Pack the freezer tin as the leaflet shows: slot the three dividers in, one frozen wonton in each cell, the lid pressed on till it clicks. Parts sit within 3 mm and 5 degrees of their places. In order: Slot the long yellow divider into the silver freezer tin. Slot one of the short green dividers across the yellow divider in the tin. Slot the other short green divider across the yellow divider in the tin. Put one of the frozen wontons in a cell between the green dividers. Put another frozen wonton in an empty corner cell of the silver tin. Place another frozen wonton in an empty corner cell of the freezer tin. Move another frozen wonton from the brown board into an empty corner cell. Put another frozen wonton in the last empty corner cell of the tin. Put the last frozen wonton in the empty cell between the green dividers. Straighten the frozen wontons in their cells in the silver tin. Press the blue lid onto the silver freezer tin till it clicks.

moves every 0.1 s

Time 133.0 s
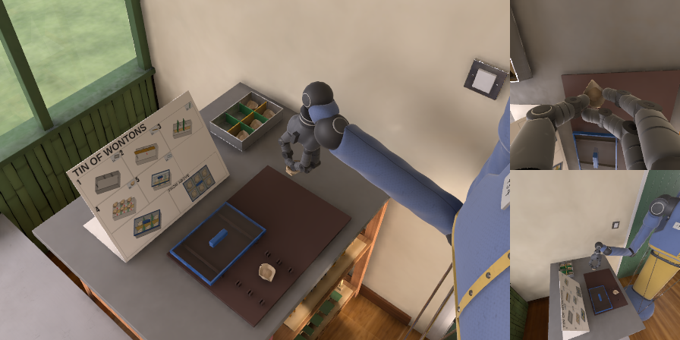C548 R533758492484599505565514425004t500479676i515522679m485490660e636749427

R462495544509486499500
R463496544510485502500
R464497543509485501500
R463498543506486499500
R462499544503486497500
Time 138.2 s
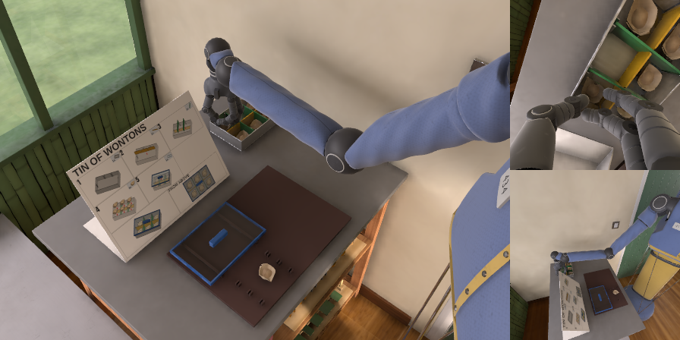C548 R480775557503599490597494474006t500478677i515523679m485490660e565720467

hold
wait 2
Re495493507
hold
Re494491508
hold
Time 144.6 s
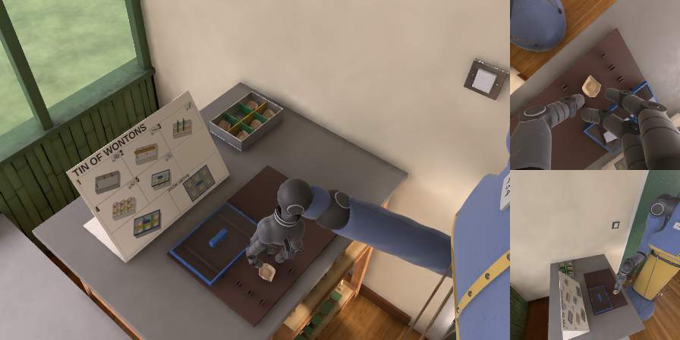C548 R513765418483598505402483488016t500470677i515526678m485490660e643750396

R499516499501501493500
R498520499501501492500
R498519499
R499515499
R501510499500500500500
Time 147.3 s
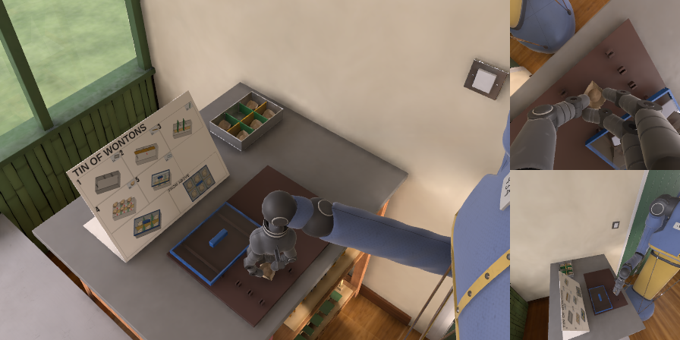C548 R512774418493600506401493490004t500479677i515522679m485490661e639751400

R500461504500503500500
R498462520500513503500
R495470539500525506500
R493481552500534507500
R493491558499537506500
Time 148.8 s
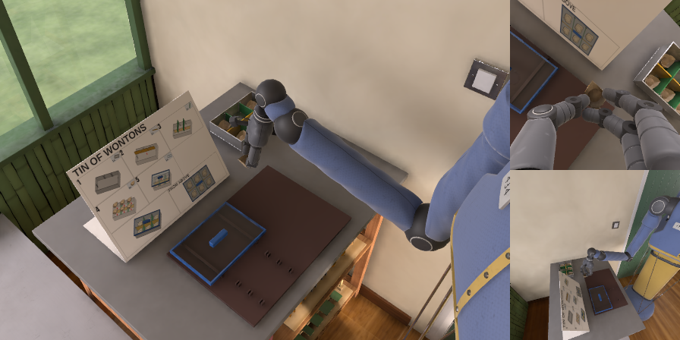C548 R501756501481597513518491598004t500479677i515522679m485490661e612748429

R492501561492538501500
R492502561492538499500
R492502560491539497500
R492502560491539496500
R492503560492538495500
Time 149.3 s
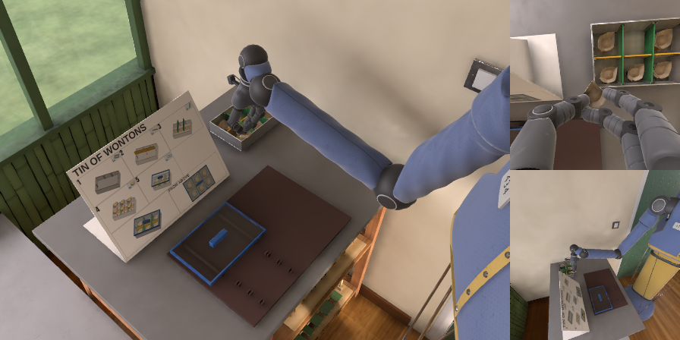C548 R497758535491600504580504560004t500479677i515522679m485490661e595737455

R491502560493538494500
R492502556494536493500
R493502551496533493500
R495503542497527494500
R496504532499521495500
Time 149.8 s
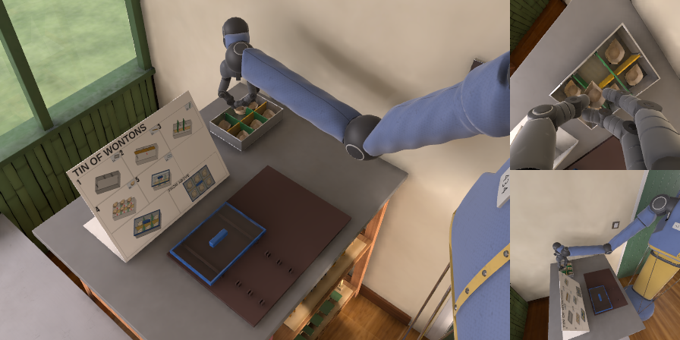C548 R493761565504600493600496499004t500479677i515522679m485490661e577718479

R498506517500512497500
R499506505501505499500
R500503500
hold
hold
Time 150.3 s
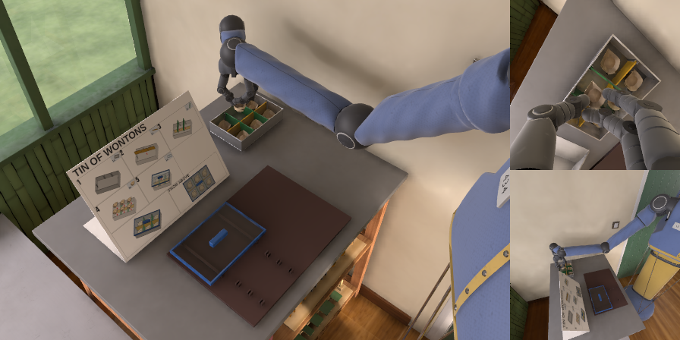C548 R492764571506600492599493487004t500479677i515522679m485490661e572713482

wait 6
R501497499
hold
hold
hold
R500502497501503499500
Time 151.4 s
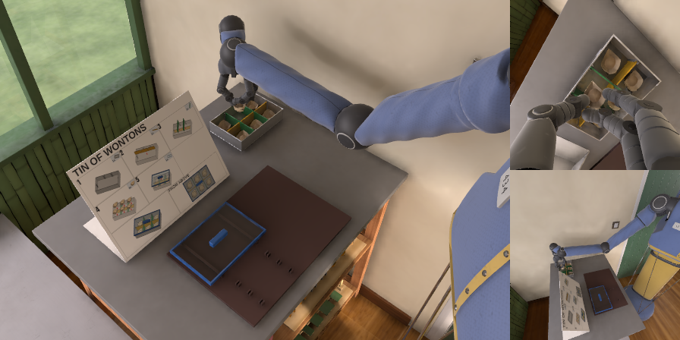C548 R492764571506600492599493488004t500479677i515522679m485490661e572713482

R499507496503506498500
R499513496503506498500
R500517497502504499500
R500517498501502499500
R501513499
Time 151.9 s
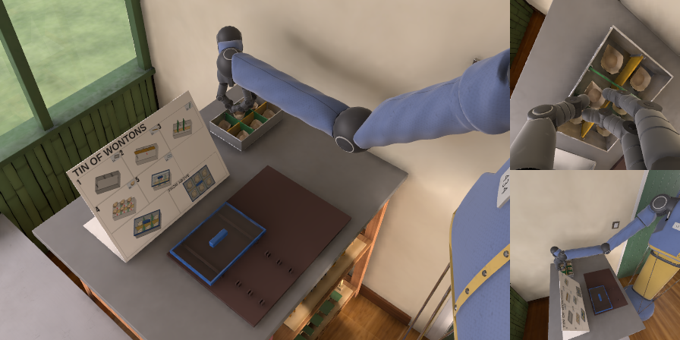C548 R492772570508600495597491479004t500479677i515522679m485490661e571714480

R501508499
R501504499
hold
hold
R501498499
hold
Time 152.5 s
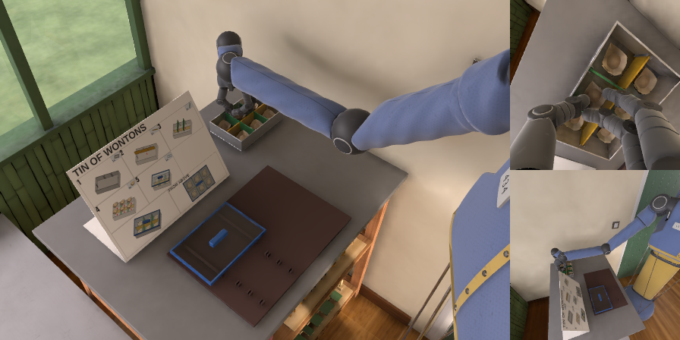C548 R492775570509600495597491479004t500479677i515522679m485490661e570715479

Rt500498499i500503500
Rt500497498i500505500
Rt500496498i500507500
Rt500499500i500503500
Rt500501501i500499500
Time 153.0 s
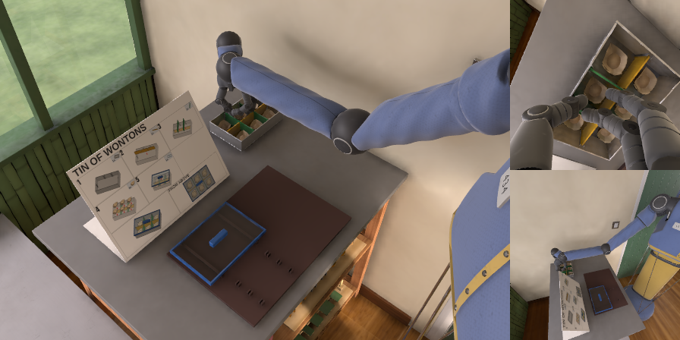C548 R492775570509600495597491479010t500476676i515527679m485490660e570715479

Rt500503502
Rt500502501
Rt500501500i500499499
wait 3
R501491499
R502482498
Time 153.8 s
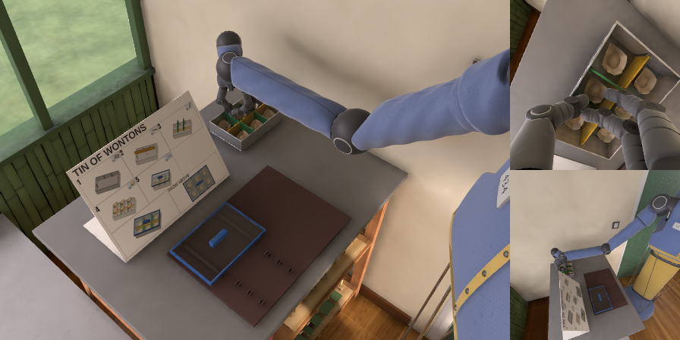C548 R491774570509600495597491479007t500478677i515525678m485490660e570714479

R505471497501496501500
R510463494501490503500
R519469486502479505500
R527479480504469506500
R531487477505465506500
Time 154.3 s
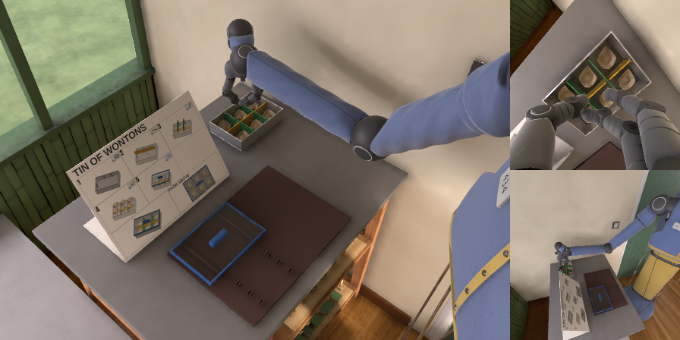C548 R497761566504600500600496502007t500478677i515525678m485490660e586723477

R531489478506465505500
R527491481506469504500
R522493484505474503500
R515496488504482501500
R510497493503489500500
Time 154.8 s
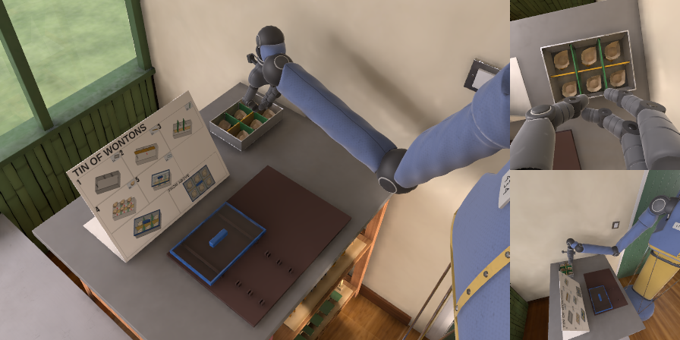C548 R511756555491599511582501558007t500478677i515525678m485490660e600735462

R505497497501495500500
R502498498
hold
hold
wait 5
R500499499
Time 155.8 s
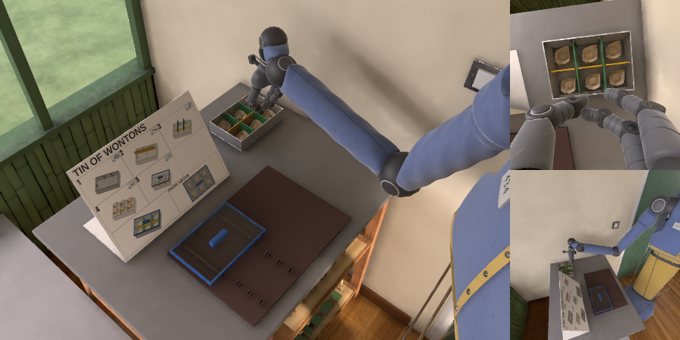C548 R512756555491599511579500561007t500478677i515525678m485490660e601736461

hold
hold
hold
Rt500502501i500499501m500500501
Rt500521501i500493503m500503511
Rt500545496i500498510m500518523
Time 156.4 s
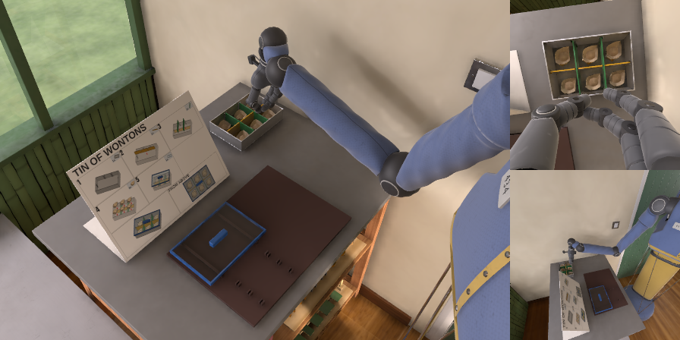C548 R512756555491599511579500561000t500486680i515522681m485494668e601736460

Rt500561483i500492510m500519524
Rt500557476i500490505m500519517
Rt500543476i500491501m500505507
Rt500527482i500494500m500497500
Rt500521485m500497500
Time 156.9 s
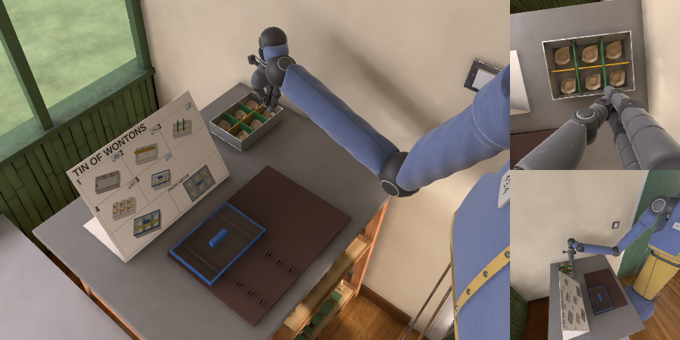C548 R512756555491599511579500561000t500521677i515527691m485523690e601736460

Ri500493500
R500499500500501499500t500521484
R500500503499504498500t500520484i500493500m500495499
R499502509498510495500t500520483i500488499m500494499
R498504516496516492500i500486498m500495500
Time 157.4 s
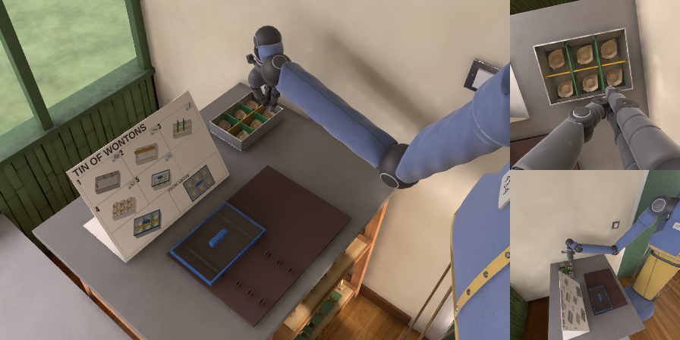C548 R512757558498600510585497552000t500521675i515528692m485526691e601734465

R497506522496520489500t500521482i500485498m500496500
R496507524497523487500t500521482i500488499m500496500
R497506523499522488500t500523480i500490499m500493499
R498503518500519490500t500522480i500488499m500493499e478477522
R499501512501513493500t500524478e481486511
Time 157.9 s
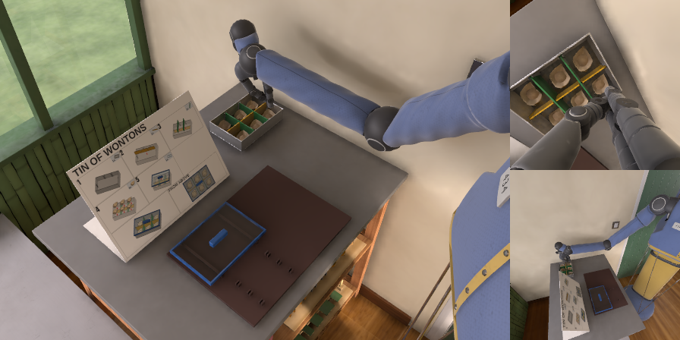C548 R510762569521598502596479519000t500521674i515527692m485526691e593719485

R500500507501508496500t500520481m500498500
R501499503501504499500i500490499
R501499500t500520481i500491499
Rt500519482m500494499
Ri500489499m500493499
Rt500520481m500495499
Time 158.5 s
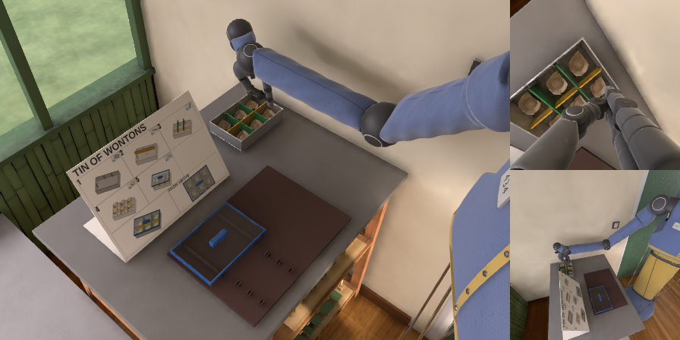C548 R510762572524597501596476511000t500520673i515526692m485526691e590717487

Rt500520482m500493499
Rt500520482m500492499
Rt500520481m500491499
Rm500492499
Rt500520482m500493499
hold
R501501499t500521481
R501508499501501499500t500520482m500493499
R501515499502502499500t500521481
R501519500502502499500t500520482m500492499
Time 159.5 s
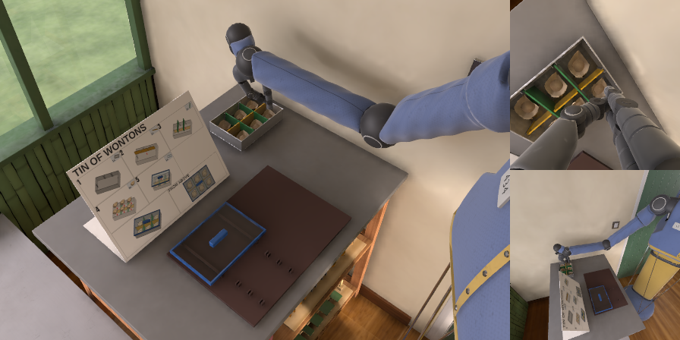C548 R510765572525597501596475510000t500520672i515526692m485525691e590717486

R502519499t500521481
R501515499t500520482
R501510499t500521481m500493499
R501506499t500520482
R501503498t500521481
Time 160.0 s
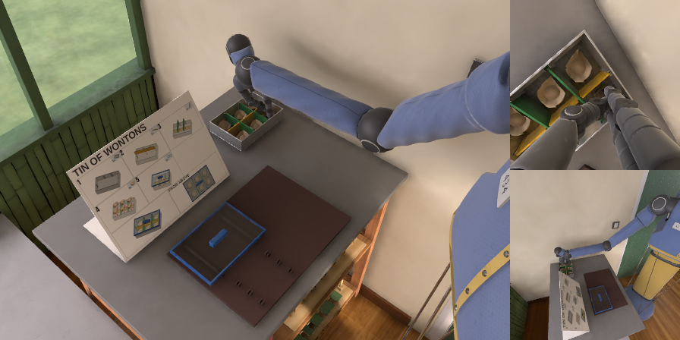C548 R511775572526597502596474509000t500520672i515526692m485525691e588719484

Rt500520482
Rt500521482
R500499499500499500500t500520482m500492499
R499499499500498500500t500521482
R499499499500498501500
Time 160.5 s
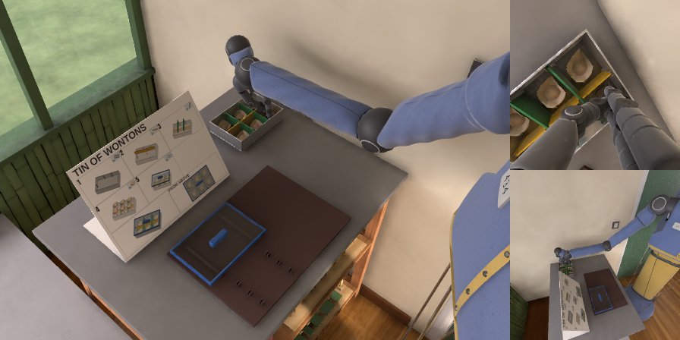C548 R510775572527596503596473510000t500520672i515527692m485526691e588718484

R500499499500498501500m500493499
Rt500520482
R500496499t500521482
R500492499t500520482m500492499
R501484499t500521482
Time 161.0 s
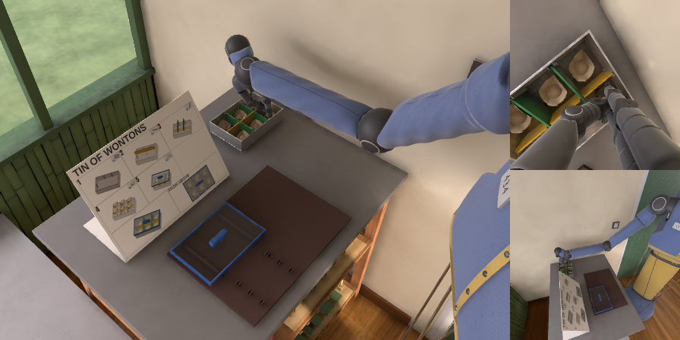C548 R510774572526597503596474512000t500521672i515527692m485526691e588719484

R501473499t500520482
R494470504500499500500t500521482
R483475514500497500500t500520482
R475484521500495500500t500521482
R473492521500495500500
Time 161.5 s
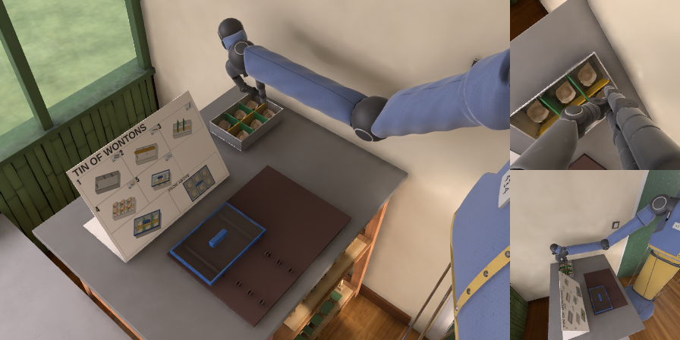C548 R505763576526597504595474515000t500521672i515527692m485526691e582712489

R479497515500496500500
R487497509501497501500
R494497504501498501500
R499497501
hold
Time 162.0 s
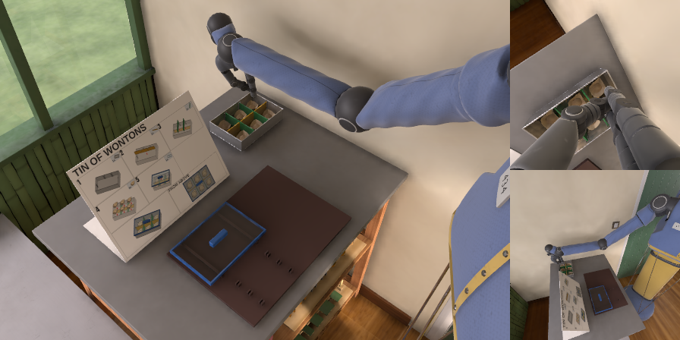C548 R496762583526597505594474521000t500521672i515527692m485526691e573706491

hold
hold
hold
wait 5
R502497499
hold
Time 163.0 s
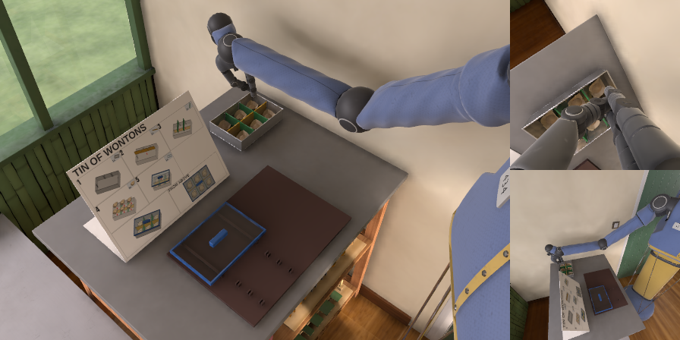C548 R496762583526597505594474521000t500521672i515527692m485526691e573707491

hold
hold
R500505499501501500500
R500512499501503500500
R500518499500503500500
R500519500500503501500
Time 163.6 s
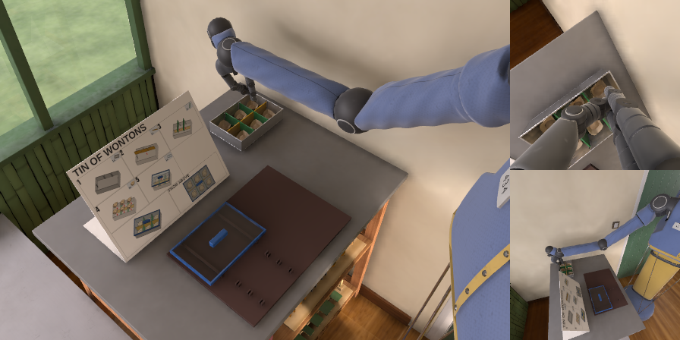C548 R496767584526597505595474518000t500521672i515527692m485526691e571706490

R501518499
R502514499501501500500
R501508498
R501504499
hold
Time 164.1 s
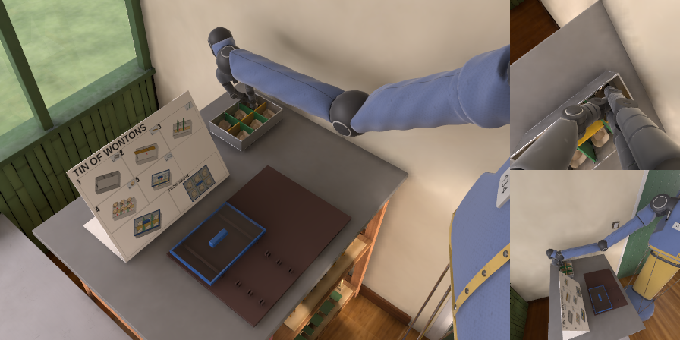C548 R496775584526597504595474515000t500521672i515527692m485526691e569707488

Rt500521482
R502499499500501500500
R502499500500503500500
R502499500500505501500
R502499500500506501500
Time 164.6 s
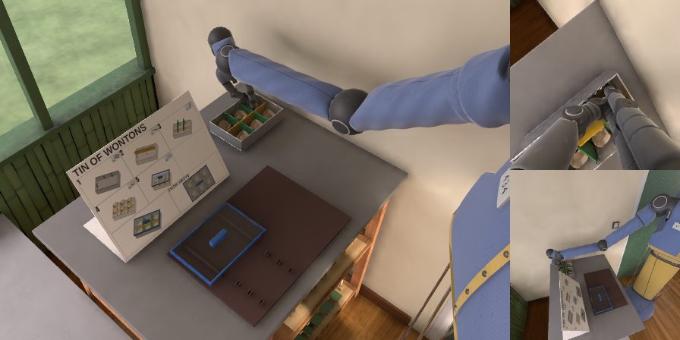C548 R496775584526596504596474513000t500521672i515527692m485526691e568706488

R503499500500505500500
R503499500500504500500
hold
hold
R502495498
